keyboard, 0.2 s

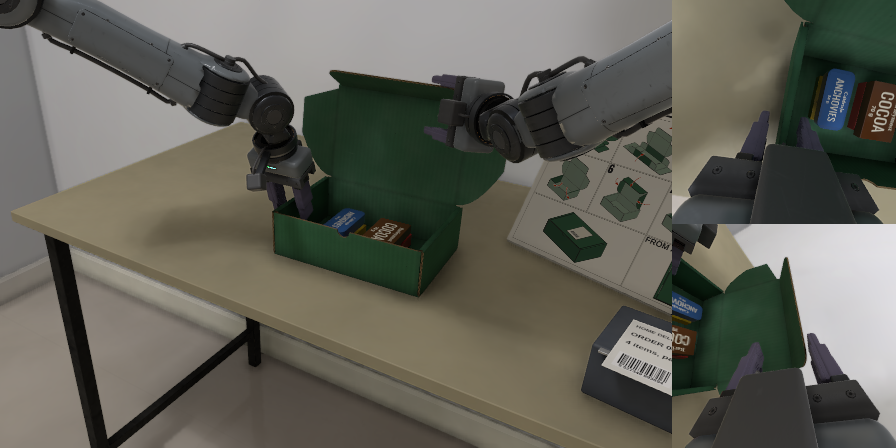R 160 259 907, -34 15 93, 10 -98 20, 64. L -65 456 961, 16 94 30, 88 0 -48, 41. Base. Camera 522, 1 45 89, 100 -2 0

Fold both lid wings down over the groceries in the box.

R> d16 f1 s21 k4 e1 j2 L> r6 z24
